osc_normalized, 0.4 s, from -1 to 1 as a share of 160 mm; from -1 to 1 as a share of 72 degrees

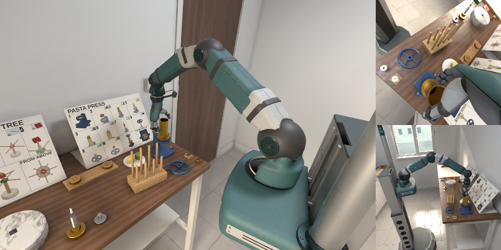R 606 -270 1047, -11 -59 -80, 15 78 -60, 75, tips 15 1 124, 24 91 125, 6 91 125. Base. Camera 78 519 1528, 39 -80 -45, -88 -47 8

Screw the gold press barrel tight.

[0.004, 0.000, 0.004, 0.000, 0.000, -0.047, 0.02, 0.001, 0.040, 0.000, 0.000, -0.040, 0.000, 0.000, -0.042, 0.000, 0.000, 0.000, 0.000]
